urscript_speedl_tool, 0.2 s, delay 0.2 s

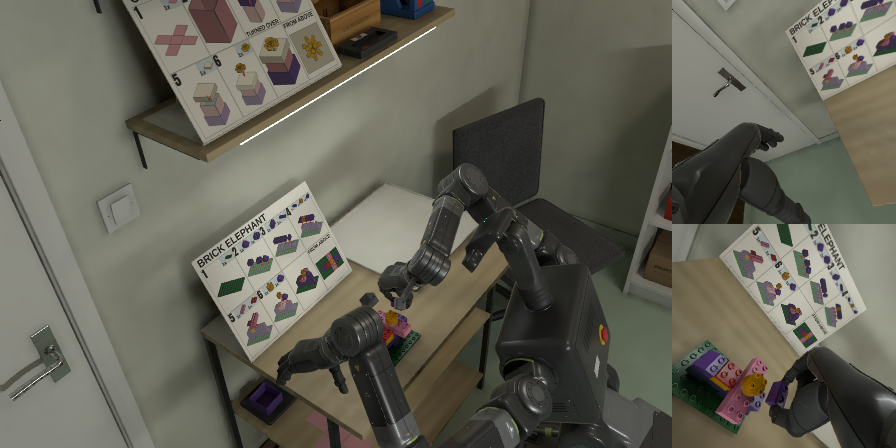R 80 1095 1109, 15 97 20, -80 0 60, 15, tips 15 25 124, 15 65 125, 7 44 63, -10 42 56, -22 42 51. L -106 986 792, 0 100 0, 91 0 -41, 96, tips 15 12 123, 21 -106 124, 4 -106 125, -13 -107 122, -28 -104 102. Base. Camera 2001, -4 61 79, 100 7 0

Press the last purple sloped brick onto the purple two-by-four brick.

speedl(in_tool([0.031, 0.003, 0.080, 0.00, 0.00, 0.00]), a=5) # right
rq_move(254) # right
set_thumb([0.000, 0.000, 0.000]) # right
set_index([0.000, 0.000, 0.000]) # right
set_middle([0.000, 0.000, 0.000]) # right
set_ring([0.000, 0.000, 0.000]) # right
set_little([0.000, 0.000, 0.000]) # right
speedl(in_tool([0.000, 0.000, 0.000, 0.00, 0.00, 0.00]), a=5) # left
rq_move(0) # left
set_thumb([0.000, 0.000, 0.000]) # left
set_index([0.000, 0.000, 0.000]) # left
set_middle([0.000, 0.000, 0.000]) # left
set_ring([0.000, 0.000, 0.000]) # left
set_little([0.000, 0.000, 0.000]) # left
set_base([0.000, 0.000, 0.00])
